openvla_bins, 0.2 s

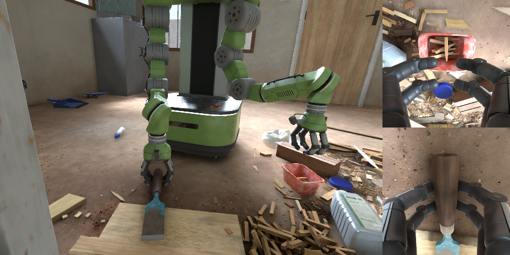R -121 190 724, -4 95 31, 99 1 12, 29, tips 18 -23 146, 18 23 147, -18 22 147, -18 -22 147. L 416 90 730, -4 95 31, -16 -31 94, 23, tips 18 20 131, 18 -20 131, -18 -19 130, -18 20 131. Camera 439, 4 -95 -31

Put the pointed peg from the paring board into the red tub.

128 128 128 128 128 128 63 128 125 129 128 133 129 128 132 129 128 124 129 128 128 128 128 128 128 103 128 136 132 128 119 132 128 119 132 128 137 132
